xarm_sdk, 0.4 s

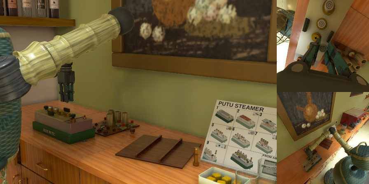R 578 222 192, 0 0 -100, 99 16 0, 23. Base. Camera -324 -1175 536, 71 68 -19, 69 -72 1
arm.set_servo_cartesian([578.3, 222.2, 191.9, 180.0, -0.2, 99.4])
arm.set_gripper_position(176)
base.move(0.0, 0.0, 0.0)

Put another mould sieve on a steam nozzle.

arm.set_servo_cartesian([544.2, 234.3, 198.6, 180.1, -0.3, 91.4])
arm.set_gripper_position(141)
